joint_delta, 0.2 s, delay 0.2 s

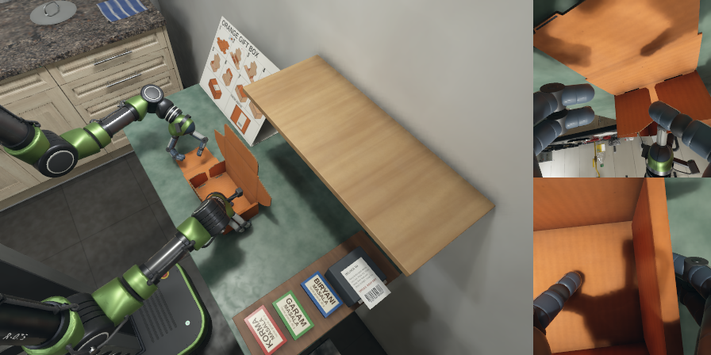R joints -14 -5 95 35 -62 85, 512 -76 22, 44 -5 -90, 0 -100 5, 80, tips 0 -49 145, 12 48 147, -12 48 147. L joints 21 4 81 64 -81 134, 482 191 50, -16 -64 -75, 87 -46 21, 47, tips 0 32 130, 12 -32 131, -12 -32 131. Torso joints 788. Base. Camera 349 -474 925, 30 44 -85, 83 -55 1

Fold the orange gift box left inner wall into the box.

R491504486480507509506t500495501i500500500m500500500 L498540480476392350499t500500499i500500499m500501499 B500500500
